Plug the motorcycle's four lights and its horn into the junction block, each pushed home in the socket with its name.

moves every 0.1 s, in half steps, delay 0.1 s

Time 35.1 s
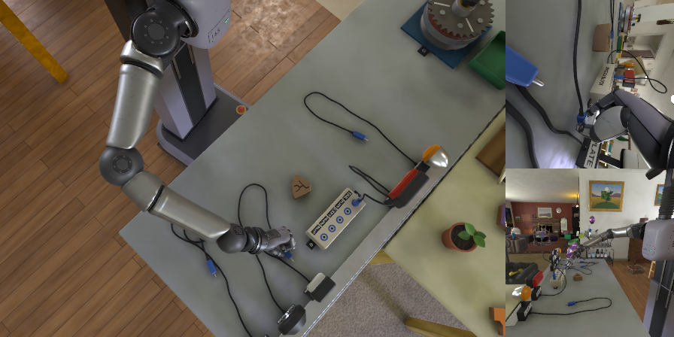C574 R523762264538579452581497559003t512526604i513548605m506537557r492533551e432697305

R543416522555536497500
R547432524560540496500
R553450527560540496500t502514496m500501498r500501498
R553464527560542496500
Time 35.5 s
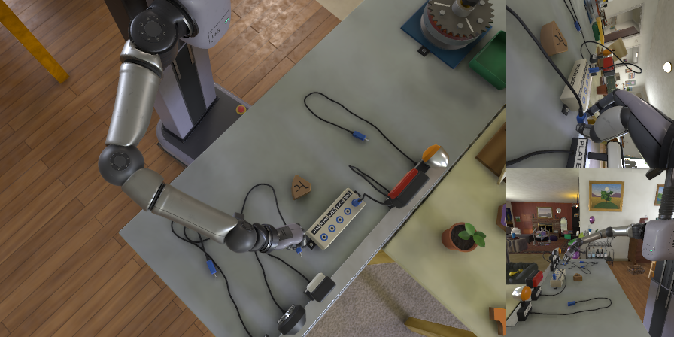C574 R530749267532590470590481539003t512526604i513548605m506537554r492533549e434693304

R556470527560540496500
R554474528561540498500
R554474528562540496500r500501499
R554476528561542498500
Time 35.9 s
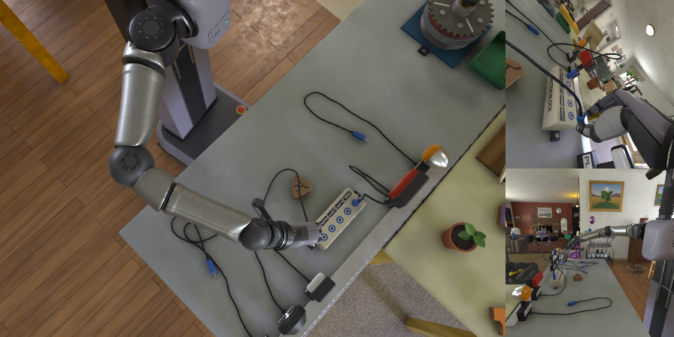C574 R538744272530595495595471509004t512527604i513548605m506538553r492534548e440692303

R554476528560542496500
R554476528560542496500
R553478530560540496500e533496500
R552478528560540496500e528494501
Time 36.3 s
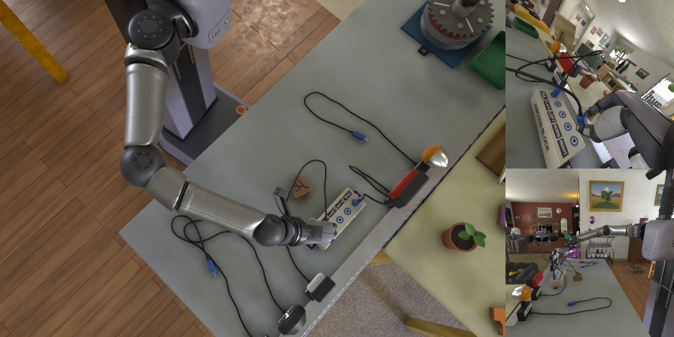C574 R547740278534592521593472476004t512527604i513548605m506538553r492535547e446690303

R552478528560540496500e533494500
R551490531560540496500e530496502
R550508530557540496500
R546528528551534496500
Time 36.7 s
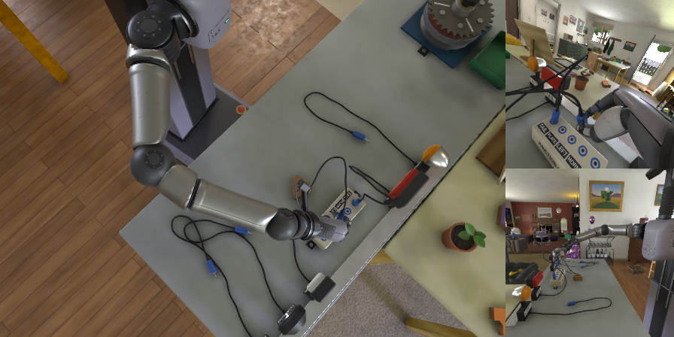C574 R556737282543580542584483448004t512527604i513548605m506538553r492535547e451689303

R536540524541528497500
R525538518528520498500
R517528512517512500500
R508516509508506500500t503514496r500501500
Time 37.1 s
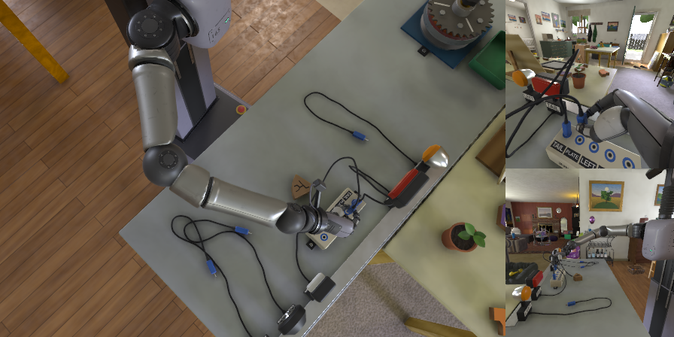C574 R563742287552567553573497432004t512527604i513548605m506538553r492535547e456691303

hold
hold
hold
hold
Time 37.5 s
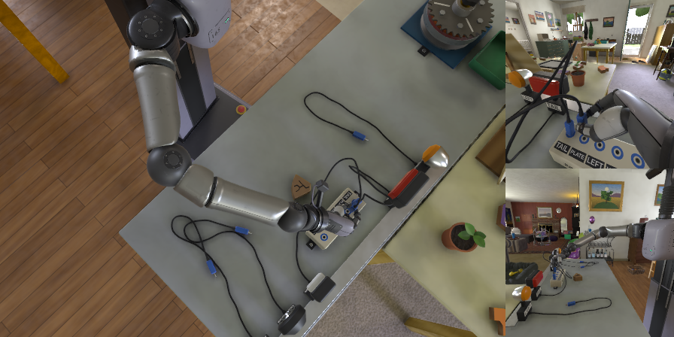C574 R564744287553565554571500430004t513527604i513548605m506538553r492536547e458692303

hold
hold
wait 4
R500508503
R500516503
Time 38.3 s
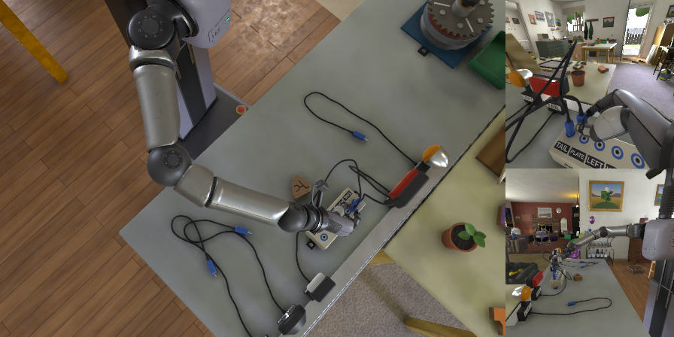C574 R564744287553565554571500430004t513527604i513548605m506538553r492536547e458692303

R498524504501500499500
R498524504
R498520504
R500516503
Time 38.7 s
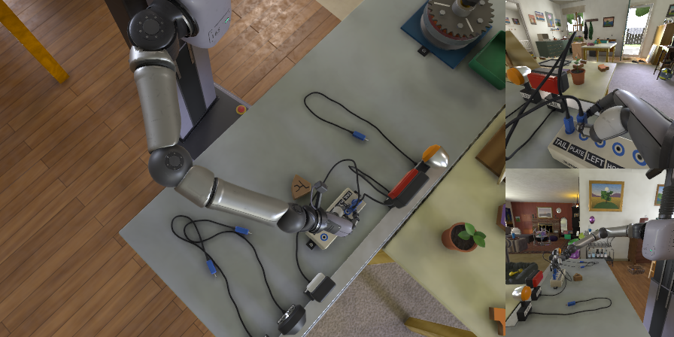C574 R564747288554565554571500430004t513527604i513548605m506538553r492536547e458695304

R499514501499500499500
R499512501
hold
hold
